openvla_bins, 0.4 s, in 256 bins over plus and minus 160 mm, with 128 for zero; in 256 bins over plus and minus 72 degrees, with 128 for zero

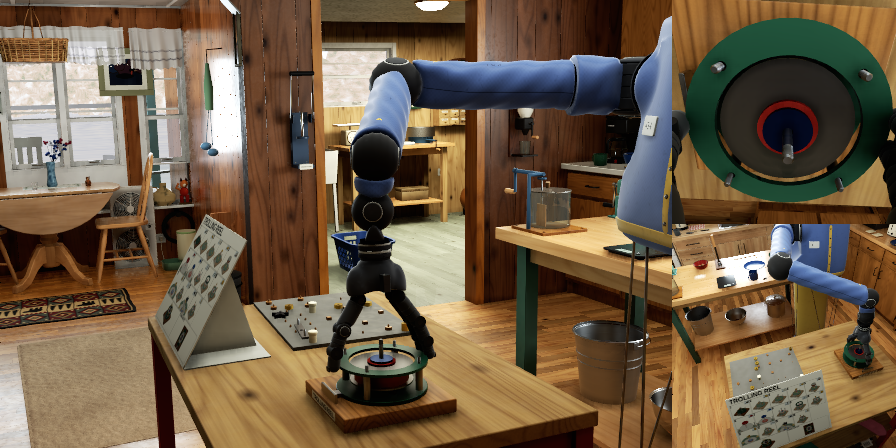R 79 238 1368, 5 99 9, 94 -8 34, 152, tips 0 -90 177, 15 94 177, -15 94 177. Base. Camera 1396, -3 -99 -17

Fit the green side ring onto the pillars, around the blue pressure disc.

128 128 128 128 128 128 255 128 118 124 128 136 124 128 136 123 128 128 128
